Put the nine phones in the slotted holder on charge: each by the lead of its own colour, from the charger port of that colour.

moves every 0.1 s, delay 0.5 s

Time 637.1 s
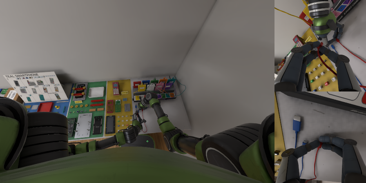C562 R512735329500600501593500537001t500491629i512506629m488511631e551652256 L500704308500546589565567465000t500505643i512492646m488503641e409645238 E503562

R534480477492506501500m500495497 L507499507494498501500
R545485475490509501500 L513499515488497501500
R552489473488510501500 L519498522482497500500t500473484i500537474
R555491472488511501500 L524498528478496500500
R555492472487512501500 L526498531476496500500
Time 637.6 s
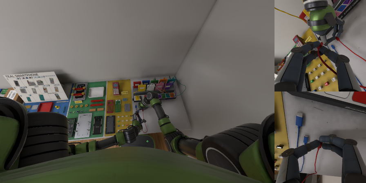C562 R513728326500600500593500536001t500491629i512506629m488511631e553652251 L500704308500546589565567465000t500505643i512492646m488503641e409645238 E503562

R551494476487512501500 L527498532475496500500
R545496482488511501500 L527497533474496500500
R531498488491508500500 L526497533474496500500
L526498534474496500500
L524500535474496500500
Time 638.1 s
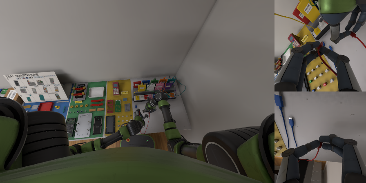C562 R531722317497599487597506524001t500491629i512506629m488511631e555653243 L505704315496562578566560455000t500506643i512492646m488503641e424649237 E503562

R501500500 L521503537475496499500
R499504510496503500500 L516508541477497499500
R497509519494505500500 L510514544479498499500
R495511524493506500500 L504516545483499499500
R494510522494505500500 L500516543488499499500
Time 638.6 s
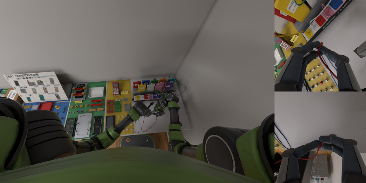C562 R544721310493597475599510512001t500491629i512506629m488511631e554653242 L515704327492585552569542441000t500506643i512492646m488503641e446653251 E503562

R495507515 L498511538493500499500
R496503507 L497507531
R498501501500501500500 L497503523
L497502516
R499499499 L498501509
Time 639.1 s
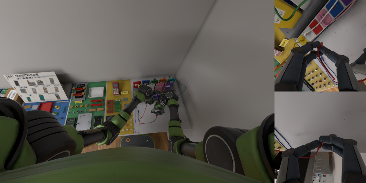C562 R544724315492595469599510506001t500491629i512506629m488511631e555652251 L521709342492596526571524434000t500506643i512492646m488503641e461648273 E503562

L499500505
Lt500468476i500531482
hold
hold
hold
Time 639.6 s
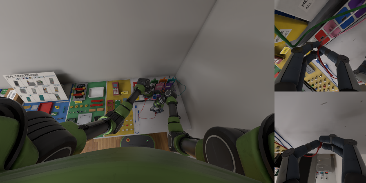C562 R543725318491594467599511504001t500491629i512506629m488511631e556652254 L520712353492597521571521433000t500506643i512492646m488503641e465645281 E503562

hold
hold
hold
L498499499
hold
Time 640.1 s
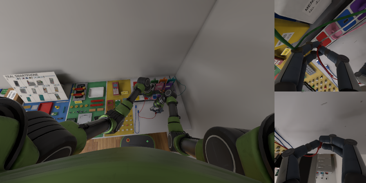C562 R543725318491594468599511504001t500491629i512506629m488511631e556652254 L520712354492597522571521433000t500504643i512491647m488503641e465645281 E503562

hold
L499499499
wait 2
L502502496500499500500
L503504493
L504508492500498500500
Rt500502499m500494496 L504511494
L503512498
L502511503
L501508506
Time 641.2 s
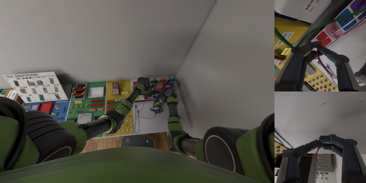C562 R543725318491594467599511504001t500491629i512506629m488511631e556652254 L520712354492597522572521433000t500504643i512491647m488503641e465645281 E503562

L500506506
Rm500496499 L500505504
L500504502
R499499499 L500503501
L499503500
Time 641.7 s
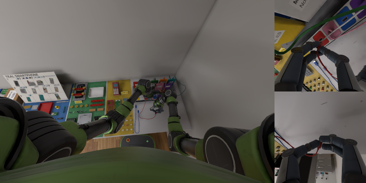C562 R543725318491594468599511504001t500490630i512506629m488510630e556652254 L521716353491597521573521434000t500504643i512491647m488503641e466644282 E503562

L499503499
L499503499500500499500
L499503499501500495500
L499502499501500492500
L498502499501500492500
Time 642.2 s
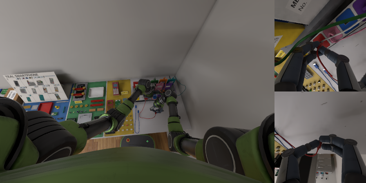C562 R543725318491594468599511504001t500490630i512506629m488509630e556652254 L522718354492597521573521434000t500504643i512491647m488503641e467644283 E503562

L498503499
L498508499
L499512499
L498515499
L498516499
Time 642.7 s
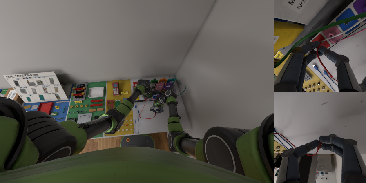C562 R542725318491594468599511504001t500490630i512506629m488509630e556652254 L522720354496597522574518435000t500504642i512490647m488503641e465645282 E503562

L498516499t500471479
L498513499
Rt500504497 L497513499
hold
hold
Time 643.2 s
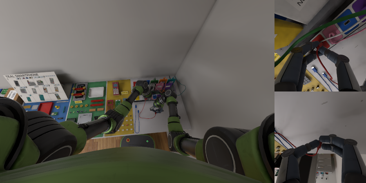C562 R543725319491594468599511504001t500490630i512506629m488509630e556652255 L522722355500597523574516435000t500504642i512490647m488503641e465645283 E503562

hold
L497507499
L497503499
L498500499
L498498499
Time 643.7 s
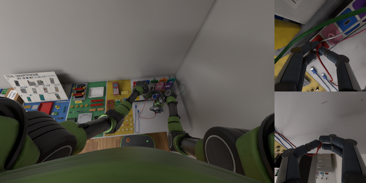C562 R543725319491594468599511504001t500490630i512506629m488510631e556652255 L522723356500597523574516435000t500503641i512489647m488504641e465645284 E503562

L498497499
L499497499
L499497499
hold
hold
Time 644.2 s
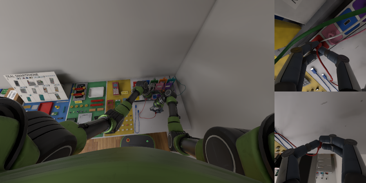C562 R542725319491594467599511504001t500490629i512506629m488510631e556652254 L522722355500597523574515434000t500503641i512489647m488504641e464645282 E503562

L498499500t500472480m500515491
L497499501t500480487i500525486m500508495
Lt500498499i500509495m500493502
R499500499 Lt500511504i500497499m500483505
L497497501t500513504i500495499m500481505
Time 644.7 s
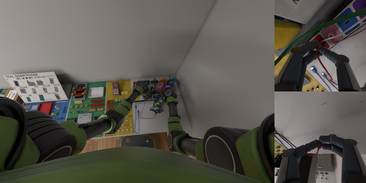C562 R542725318491594467599511504001t500490629i512506629m488510631e556652253 L522722354499598522574515435000t500503641i512489647m488504641e464645282 E503562

L498495500t500513504m500481506
L498492499t500514502i500491500m500479504
L499487499t500507500i500491500m500481502
L499477497501501500500i500492500m500483501
L500466495503501500500i500494499m500485500
L499456489505501501500i500499500m500490500
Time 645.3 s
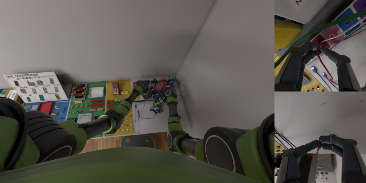C562 R542725318491594468599511504001t500490629i512506629m488510631e556652254 L521721355499598522574515435007t500513645i512486646m488491645e464645282 E503562

L498451483508503501500i500502500m500495500
L496455471512506501500m500505500
L493463461516510501500i500503500m500510499
L490473451520514501500
L487479445522517501500m500507499
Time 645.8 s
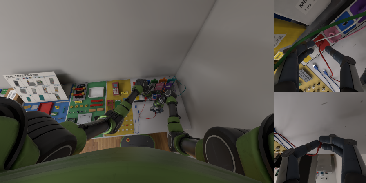C562 R542725318491594467599511504001t500490629i512506629m488510631e556652254 L521714354500597524574516434031t500522645i512476646m488471647e462646279 E503562

L486483441523519501500
L486485440523520501500m500502500
L486486440523520501500
R499499499500500501500 L485486441523520501500
R495494499498501502500 L485486441523520501500
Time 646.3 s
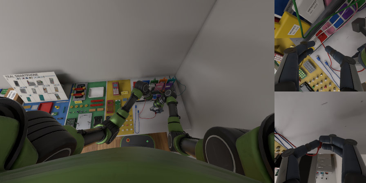C562 R542725318491594467599511504001t500490629i512506629m488510631e556652254 L519699342502591541566530431027t500522645i512479646m488476646e453652260 E503562

R488488498496503503500t500503499m500495497 L485486442523520501500
R477478497493505506500 L486486444523519501500
R467468496491508509500 L488488449522518501500
R459460494488509512500 L492493463518515500500
R455456493487510513500 L497499478513512500500
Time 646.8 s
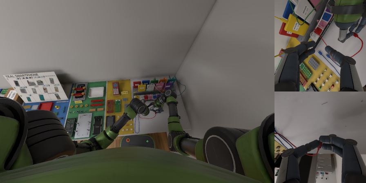C562 R542725318491594467599511504001t500490629i512506629m488510631e556652254 L514693321515575565547552429026t500522645i512479646m488479646e431651238 E503562

R455455493486510513500 L501504493508507500500
R457457494487510513500 L503506501
R464464494489508511500 L503505504
R473473495492506509500
R483483496495504506500
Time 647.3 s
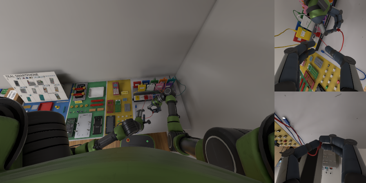C562 R532715317479589459598521494001t500490630i512506629m488510630e556652255 L510688302532555578530572437026t500522645i512479646m488479646e409644234 E503562

hold
hold
hold
L501499499
hold
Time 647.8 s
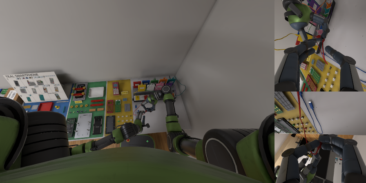C562 R517700315462578450592532480001t500490630i512506629m488510630e555652254 L511690302535551579528575440026t500522645i512479646m488479646e408644233 E503562

hold
hold
hold
R501500499 L501500499
hold
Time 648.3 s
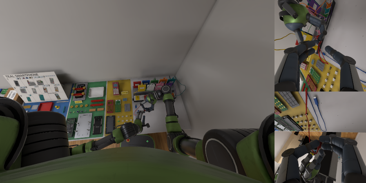C562 R515699315459576450591534478001t500490630i512506629m488510630e555652254 L511690302535551579528575440026t500522645i512479646m488479646e408644234 E503562

Rt500504497m500496498
hold
hold
L500502502498498498500
L501505505497496497500
L501509511495494495500
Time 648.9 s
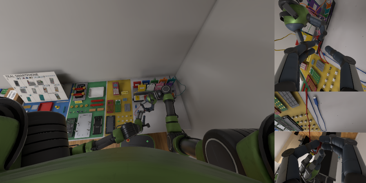C562 R516699315459576450591534478001t500490630i512506629m488510630e555652254 L511690303535551579528575440026t500522645i512479646m488479646e409644234 E503562

L502512515494492494500
L503512516494493494500
L503512515
L502509511
L502507508
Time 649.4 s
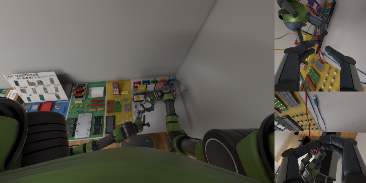C562 R516699315459576450591534478001t500490629i512506629m488510631e555652254 L512691304534552579531573439026t500522645i512479646m488479646e410645233 E503562

hold
hold
hold
Lt500496500i500503501m500503500
Lm500504500
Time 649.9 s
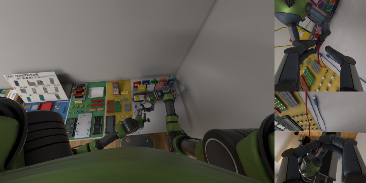C562 R516699315459576450591534478001t500490629i512506629m488510631e555652254 L512696309532554578539567437026t500522645i512479646m488479646e415646231 E503562

Lt500495500i500504500
R500499498500500500500 Lt500495500i500505500m500504500
Lt500495500i500505500m500504500
Lt500495500m500504500
Lt500495500i500505500m500504500
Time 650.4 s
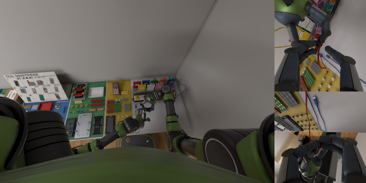C562 R516699315459576449591534478001t500490629i512506629m488510631e555652254 L513696310532554578539567437021t500519645i512481646m488481646e416646232 E503562

Lt500495500i500505500m500504500
Lt500495500i500506500m500504500
Lt500495500i500506500m500504500
Lt500501500i500506499m500504500
Lt500502500i500506499m500504500
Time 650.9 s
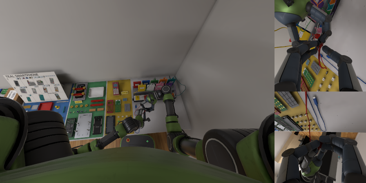C562 R516699315459576449591534478001t500491629i512506629m488511631e555652254 L513696310532554578539567437010t500512645i512484647m488486646e416646232 E503562

Lt500502500i500502499m500504500
Lm500504500
Lt500485493i500509496m500509496
Lt500472483i500520490m500519489
Lt500465473i500529483m500525483
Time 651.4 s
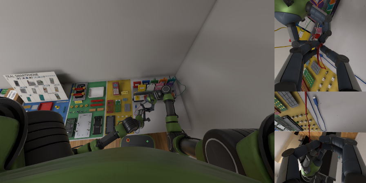C562 R516699315459576449591534478000t500491629i512506629m488511631e555652254 L513696310532554578539567437002t500509646i512490647m488492646e416646231 E503562

R500500499 Lt500471479i500528484m500520487
R500500499 Lt500477485i500525487m500514491
Lt500481489i500523489m500511494
hold
hold
